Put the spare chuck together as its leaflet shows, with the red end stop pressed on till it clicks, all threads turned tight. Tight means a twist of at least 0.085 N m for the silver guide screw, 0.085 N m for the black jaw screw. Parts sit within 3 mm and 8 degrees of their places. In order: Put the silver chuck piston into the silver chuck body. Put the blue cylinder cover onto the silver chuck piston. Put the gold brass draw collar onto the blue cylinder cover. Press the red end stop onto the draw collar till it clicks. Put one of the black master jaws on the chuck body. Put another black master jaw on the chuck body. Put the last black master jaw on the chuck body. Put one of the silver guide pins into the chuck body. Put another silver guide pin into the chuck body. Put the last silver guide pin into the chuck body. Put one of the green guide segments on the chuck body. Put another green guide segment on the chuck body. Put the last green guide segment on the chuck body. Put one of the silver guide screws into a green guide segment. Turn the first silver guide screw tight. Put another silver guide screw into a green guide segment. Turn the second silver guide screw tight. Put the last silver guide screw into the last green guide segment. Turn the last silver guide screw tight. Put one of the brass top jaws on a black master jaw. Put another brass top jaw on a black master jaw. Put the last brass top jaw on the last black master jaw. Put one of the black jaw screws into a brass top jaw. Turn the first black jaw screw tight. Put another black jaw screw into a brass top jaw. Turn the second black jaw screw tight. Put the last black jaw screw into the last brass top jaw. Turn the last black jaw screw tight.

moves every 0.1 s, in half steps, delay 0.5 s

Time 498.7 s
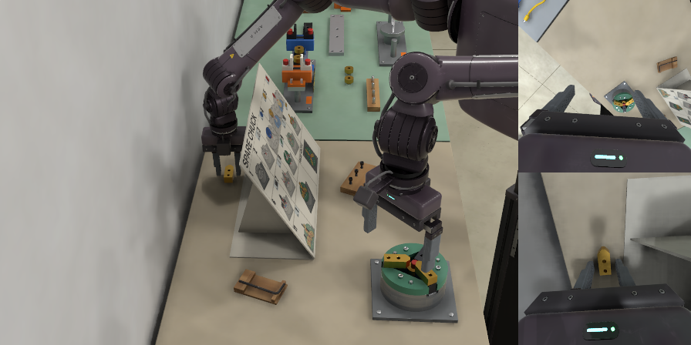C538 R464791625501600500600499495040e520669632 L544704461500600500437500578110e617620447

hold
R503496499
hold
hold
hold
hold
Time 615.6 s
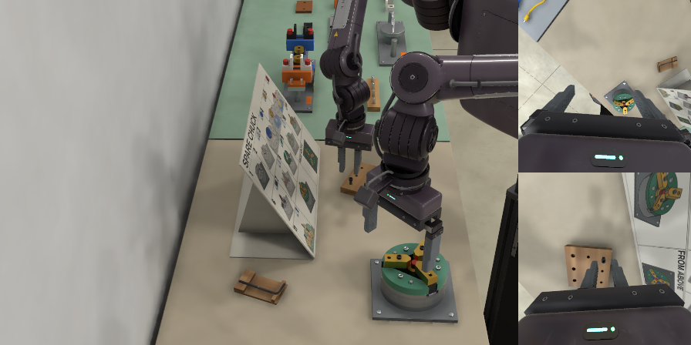C538 R539779608500600500404500529025e551653657 L544704461500600500437500578110e616620447

hold
hold
R504498498
hold
hold
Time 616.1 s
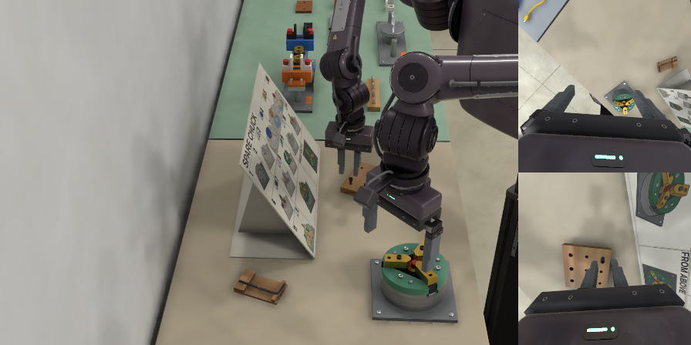C538 R540780608500600500404500529025e549652657 L544704461500600500437500578110e616620447

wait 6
R504504500
R506510502
R508516503e475506487
R508520503e468504484
R506518502
R501512498
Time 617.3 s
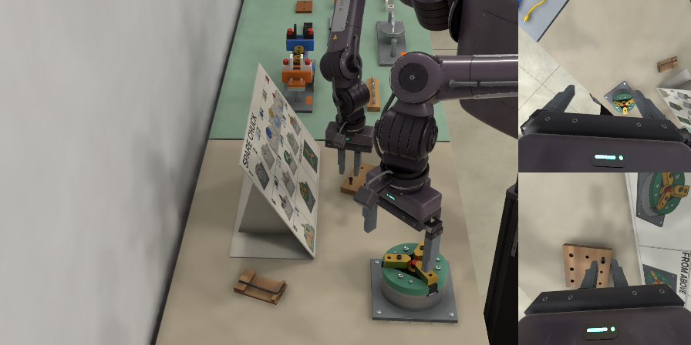C538 R540780608500600500404500529025e549653657 L544704461500600500437500578110e616620447

R504506500
R504500500
hold
R503498499500498500476
hold
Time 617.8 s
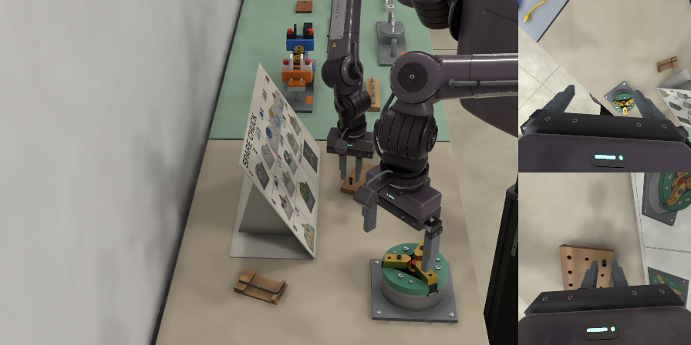C538 R541785608500600500404500529025e543654654 L544704461500600500437500578110e616620447

hold
hold
hold
hold
hold
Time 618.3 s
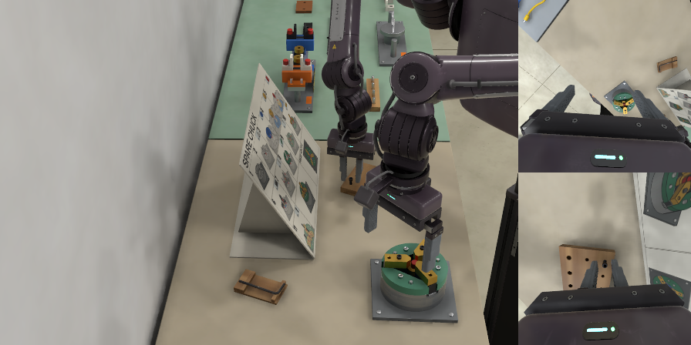C538 R541785608500600500404500528025e543654654 L544704461500600500437500578110e616619447

hold
R503492499
R503484499
R503474499
R504464498
R503458488500494500500
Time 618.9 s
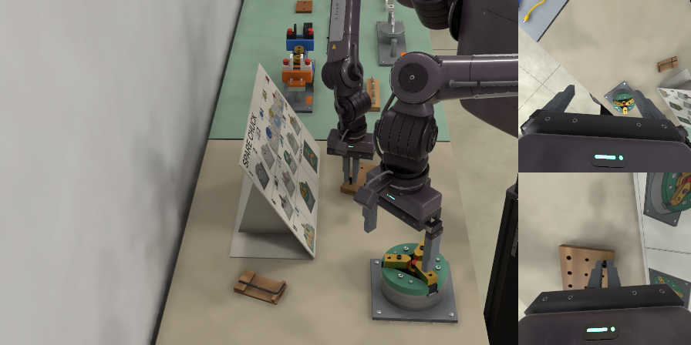C538 R541786608500600500404500528009e543654654 L544704461500600500437500578110e616619447

R503456473500486500500
R503462450502474501500
R502470430502464501500
R504476412500456500500
R505480403500452500500
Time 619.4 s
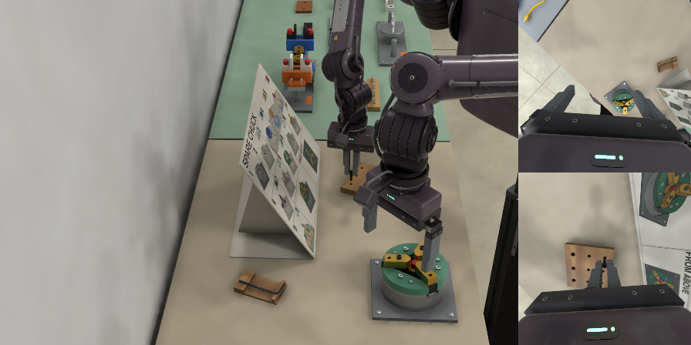C538 R541778607500600500404500526009e549650656 L544704461500600500437500578110e616619447

R505480399500450500500
R505480399500448500500
R507480400500448500500
R510480399500450500500
R519476403502450501500
